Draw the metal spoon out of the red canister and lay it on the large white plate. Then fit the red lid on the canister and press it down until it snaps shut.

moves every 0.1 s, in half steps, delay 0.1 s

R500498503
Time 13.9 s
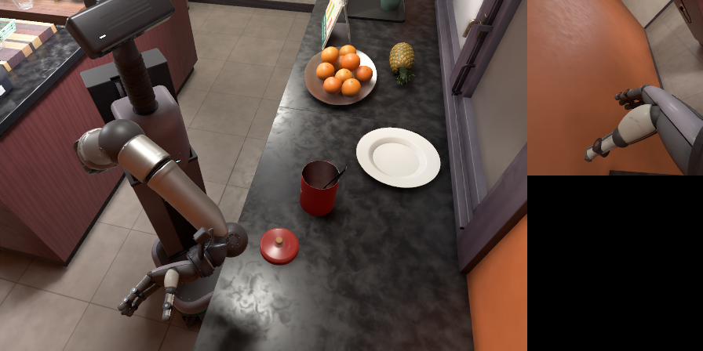C552 R443657300469493405409530527080t513490603i518589604m503590605r489590602e426624373

Rt500499500i500502500
Rt500493497i500508496m500505498r500502499
Rt500486493i500514492m500511494r500508496
Rt499483489i500518488m500516489r500512493
Rt499486489i500515489m500515488r500518488
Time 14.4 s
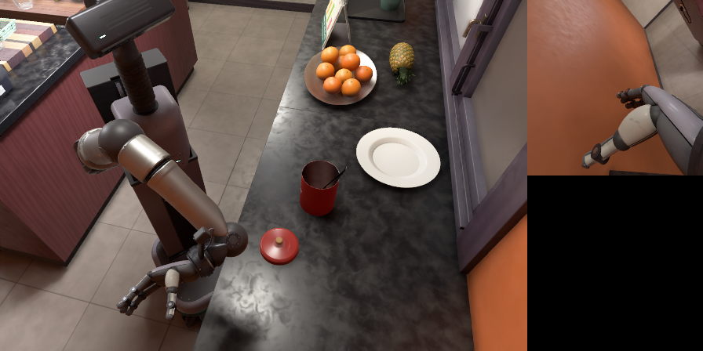C552 R443657300469493405409530528080t513480599i518597601m503597602r489595600e426624373

Rt500492492i500511491m500511491r500513490
Rt501496495i500506494r500508493
Ri500505495r500503497
Ri500504495
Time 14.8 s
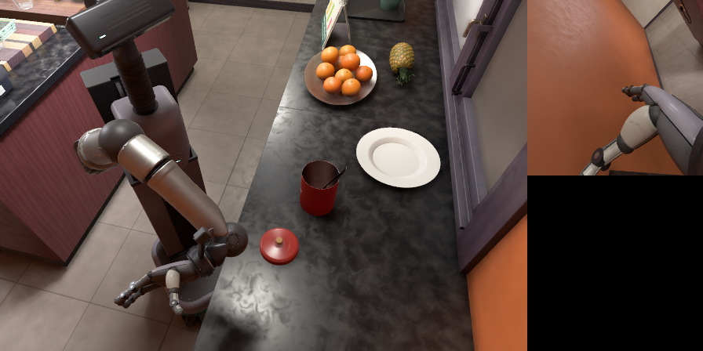C552 R443657300469493405409530528080t513469589i517607594m503610591r489610589e426624373

Ri500504495r500501499
R503500506500498500500i501504495
R508504512500492503500i501504495
R518510525500482506500i501503496
R527514538502472510500i500503496
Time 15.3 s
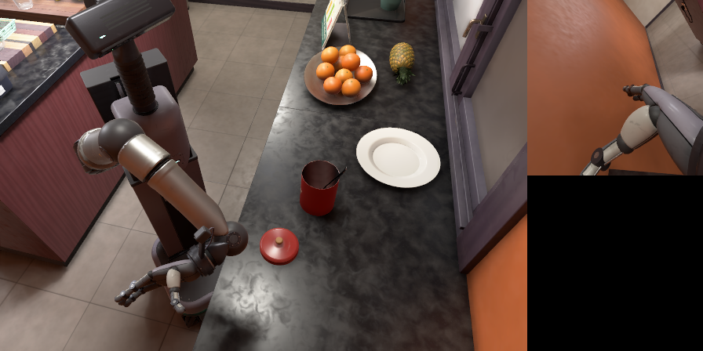C552 R443658301471493405408529526080t513469589i518610592m503611591r489611588e426623374

R536518549502464513500i500502496
R542524558502458515500e494474530
R547526562504454517500e490476523
R548528563504450517500i500499500e490478523
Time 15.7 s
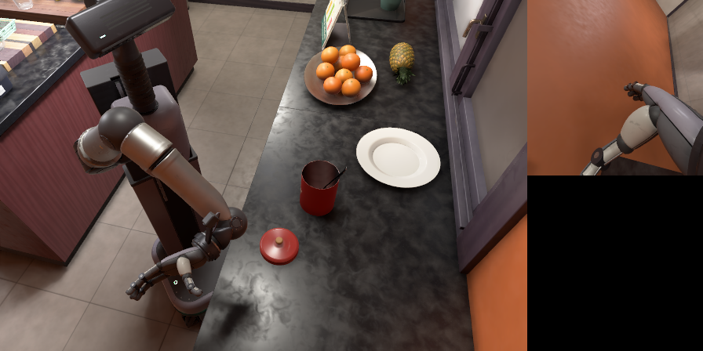C552 R449661308490492401403523508080t513469589i518612589m503611591r489611588e426620378

R551528563504450517500e490482520
R551526563504450517500e486486509
R551526563504450517500e489488509
R549526562504450517500e492488509
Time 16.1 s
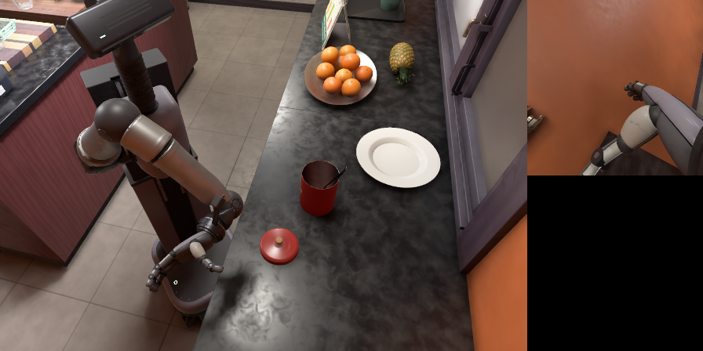C552 R458665317517495402403514482080t513469589i518611590m503611591r489611588e424617381

R549526562504450517500e490492499
R549528562504450517500e490496496
R551528560504450517500e494496500
R551528560504450517500
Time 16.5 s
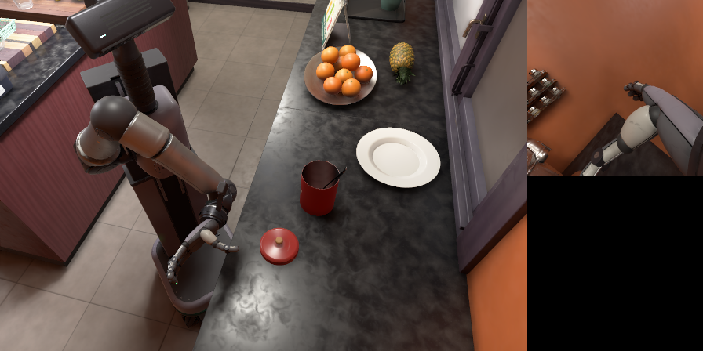C552 R466670327543499410410506457080t513469589i518610590m503611591r489611588e423616382

R552526561504450517500e499496504
R552526561504450517500e494502489
R551526560504450517500e492502488
R552526559504450517500
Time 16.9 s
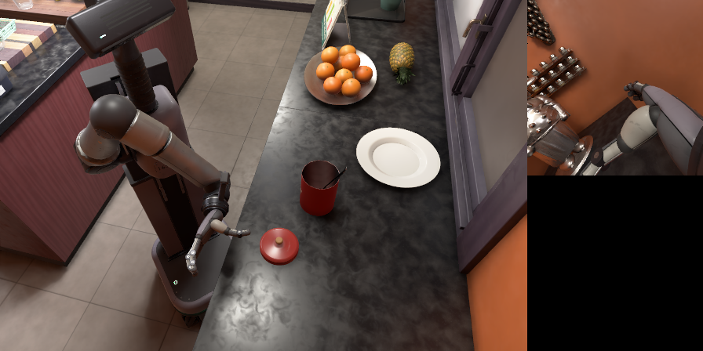C552 R475674336565506424424499435080t513469589i518610590m503611591r489611588e422615382

R551526560504450517500
R551526563504450517500
R550526564504450517500
R548526566504450517500
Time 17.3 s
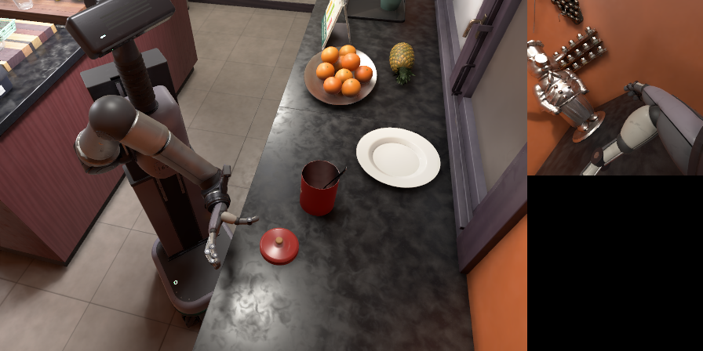C552 R484679346582513444444495417080t513469589i518610590m503611591r489611588e422615382

R547526567504450517500e495504485
R547526570504450517500e493506478
R546526572504450517500
R546526572504448517500
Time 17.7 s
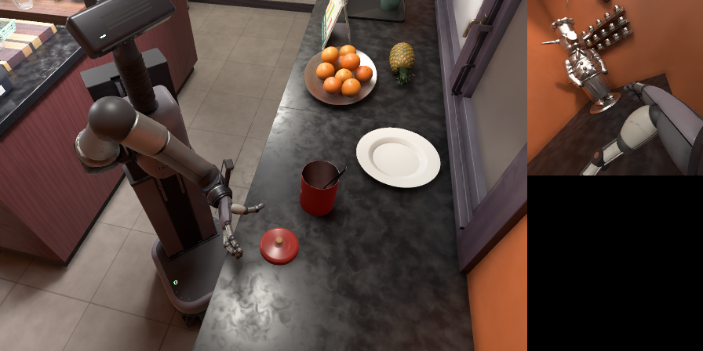C552 R491683357592522467468492405080t513469589i518610590m503611591r489611588e422616381

R546526574502448518500
R544526576502450518500
R543526577504450517500
R544528576504450517500
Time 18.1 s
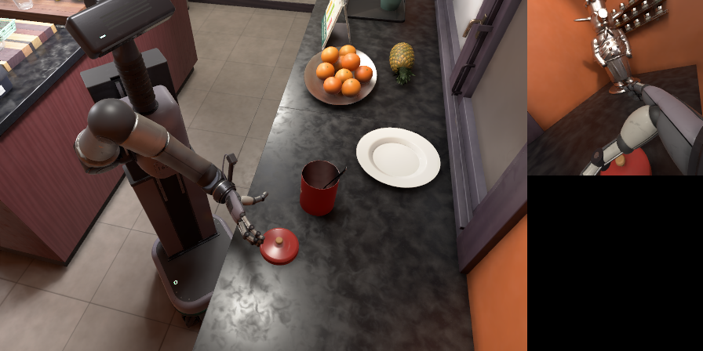C552 R498687369595531493495492400080t513469589i518610590m503611591r489611588e422616380

R546526577504450517500
R546526577504450517500
R546524574504450517500
R544524573504452517500
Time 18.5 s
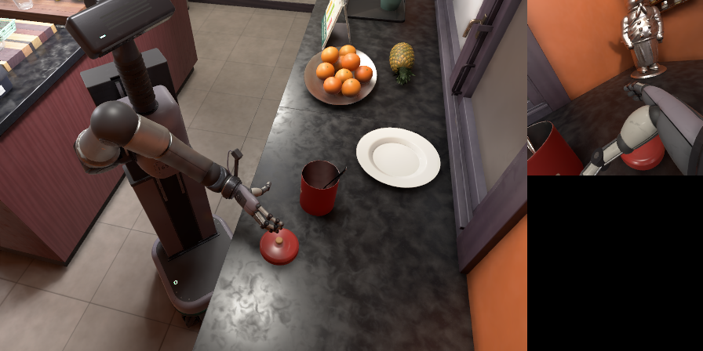C552 R505692382590539519522495403080t513469589i518610590m503611591r489611588e423617379

R540522563502456515500
R532518554502464513500
R523512537500474508500
R514508523
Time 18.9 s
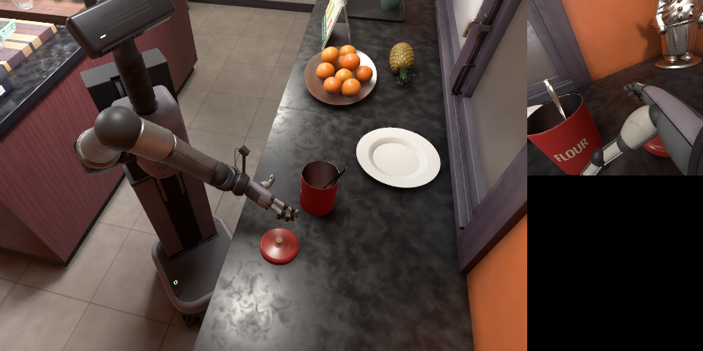C552 R511696392580546538544499410080t513469589i518610590m503611591r489611588e424619378

hold
hold
hold
hold
R516508504503494497500
